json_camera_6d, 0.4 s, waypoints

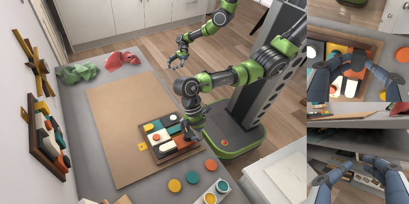R 127 -238 1291, -62 75 -23, -76 -49 43, 22, tips 0 -20 145, 12 19 146, -12 19 146. L 152 133 797, 1 61 79, 52 67 -52, 26, tips 0 22 145, 12 -20 146, -12 -22 146. Base. Camera 1542, -1 -65 -76
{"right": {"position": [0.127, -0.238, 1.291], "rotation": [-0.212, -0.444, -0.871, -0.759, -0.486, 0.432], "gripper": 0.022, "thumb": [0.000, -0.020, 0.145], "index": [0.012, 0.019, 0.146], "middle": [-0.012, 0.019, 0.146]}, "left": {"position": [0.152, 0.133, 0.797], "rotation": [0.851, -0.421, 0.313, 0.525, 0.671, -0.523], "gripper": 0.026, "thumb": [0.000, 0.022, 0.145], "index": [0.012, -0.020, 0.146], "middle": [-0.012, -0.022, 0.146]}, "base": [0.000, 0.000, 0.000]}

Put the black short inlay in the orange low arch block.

{"right": {"position": [0.127, -0.238, 1.291], "rotation": [-0.212, -0.445, -0.870, -0.759, -0.485, 0.433], "gripper": 0.022, "thumb": [0.000, -0.020, 0.146], "index": [0.012, 0.019, 0.146], "middle": [-0.012, 0.019, 0.146]}, "left": {"position": [0.151, 0.141, 0.806], "rotation": [0.851, -0.421, 0.313, 0.525, 0.671, -0.523], "gripper": 0.011, "thumb": [0.000, 0.011, 0.142], "index": [0.012, -0.012, 0.143], "middle": [-0.012, -0.014, 0.144]}, "base": [0.000, 0.000, 0.000]}
